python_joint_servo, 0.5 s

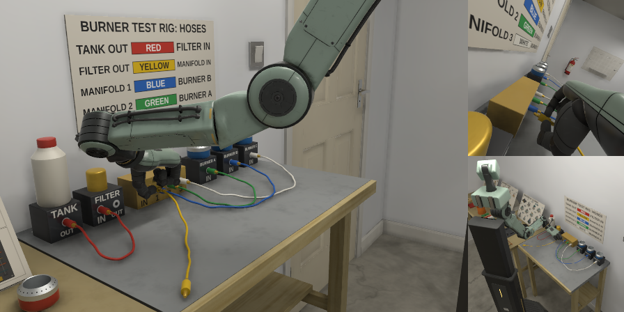R joints 9 25 59 -53 -99 121, 564 -269 50, 3 -36 -93, -60 -75 27, 0, tips 22 42 128, 25 68 130, 8 54 76, -13 51 67. Torso joints 838. Base. Camera 304 675 383, 8 -96 -25, -100 -8 -2
arm.servo_j([0.153, 0.438, 1.023, -0.918, -1.724, 2.117])
arm.gripper.move(0.000)
arm.move_thumb(0.022, 0.042, 0.128)
arm.move_index(0.025, 0.068, 0.130)
arm.move_middle(0.008, 0.054, 0.076)
arm.move_ring(-0.013, 0.051, 0.067)
torso.move(0.838)
base.move(0.000, 0.000, 0.000)

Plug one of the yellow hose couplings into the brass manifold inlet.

arm.servo_j([0.153, 0.435, 1.032, -0.918, -1.728, 2.112])
arm.move_thumb(0.026, 0.064, 0.115)
arm.move_index(0.029, 0.046, 0.115)
arm.move_ring(-0.013, 0.050, 0.068)
torso.move(0.816)
